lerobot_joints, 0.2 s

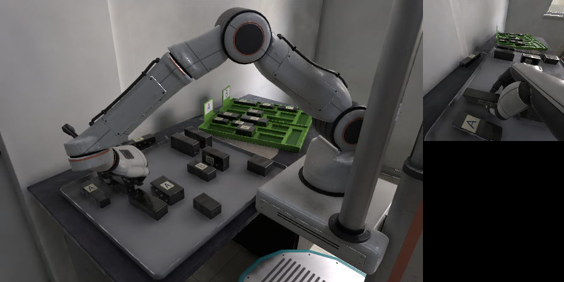R joints -57 45 84 -71 90 149, 554 397 40, 50 3 -87, 5 -100 0, 9, tips 21 45 176, 26 89 178, 9 61 100, -14 57 89, -30 56 80. Torso joints 427. Camera -193 732 573, 62 -63 -46, -71 -70 0
{"j1.pos": -56.9, "j2.pos": 45.3, "j3.pos": 84.2, "j4.pos": -70.9, "j5.pos": 90.0, "j6.pos": 149.0, "grip.pos": 7, "thumb_x.pos": 21.2, "thumb_y.pos": 44.7, "thumb_z.pos": 175.6, "index_x.pos": 25.6, "index_y.pos": 88.9, "index_z.pos": 177.9, "middle_x.pos": 9.4, "middle_y.pos": 61.3, "middle_z.pos": 100.0, "ring_x.pos": -14.1, "ring_y.pos": 57.4, "ring_z.pos": 89.3, "little_x.pos": -30.0, "little_y.pos": 56.3, "little_z.pos": 80.3, "t1.pos": 427.0}

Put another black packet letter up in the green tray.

{"j1.pos": -56.7, "j2.pos": 44.7, "j3.pos": 83.8, "j4.pos": -70.8, "j5.pos": 91.0, "j6.pos": 147.6, "grip.pos": 0, "thumb_x.pos": 25.6, "thumb_y.pos": 80.1, "thumb_z.pos": 162.6, "index_x.pos": 28.8, "index_y.pos": 52.8, "index_z.pos": 162.8, "middle_x.pos": 9.4, "middle_y.pos": 61.3, "middle_z.pos": 95.4, "ring_x.pos": -14.2, "ring_y.pos": 57.9, "ring_z.pos": 85.2, "little_x.pos": -29.2, "little_y.pos": 57.0, "little_z.pos": 77.9, "t1.pos": 427.1}
